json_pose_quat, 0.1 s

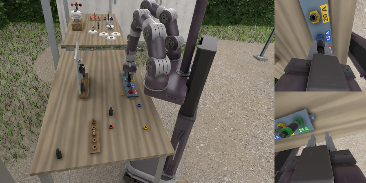R 398 -297 83, 0 1 -100, 47 -89 -1, 34. L 315 -72 79, 0 1 -100, -98 -17 0, 24. Base. Camera -107 1007 815, 25 -77 -59, -93 -36 8
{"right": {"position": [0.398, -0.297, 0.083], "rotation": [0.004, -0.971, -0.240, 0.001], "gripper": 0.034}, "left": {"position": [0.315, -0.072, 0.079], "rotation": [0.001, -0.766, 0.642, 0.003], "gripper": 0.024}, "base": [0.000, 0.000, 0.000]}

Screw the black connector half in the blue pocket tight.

{"left": {"position": [0.315, -0.074, 0.079], "rotation": [-0.002, -0.605, 0.797, -0.001], "gripper": 0.000}, "base": [0.000, 0.000, -0.001]}
